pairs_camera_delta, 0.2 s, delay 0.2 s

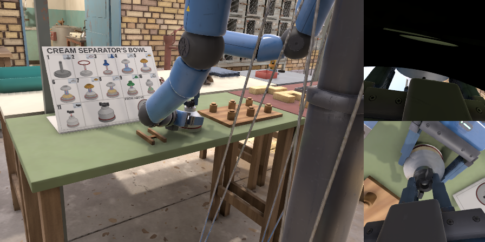R 31 -71 1060, -6 94 33, -99 -2 -12, 28. L 26 -11 1079, 54 4 84, -81 -23 53, 88. Base. Camera 379, 6 -94 -33

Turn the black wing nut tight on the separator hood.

R: position x=+0 y=+0 z=+0 rotation rx=-2.9 ry=+45.8 rz=+16.0 grip=-9 | L: position x=+0 y=+3 z=+1 rotation rx=-0.3 ry=-0.2 rz=+0.3 grip=-12 | base forward=+0 left=+0 turn_left=+0.0
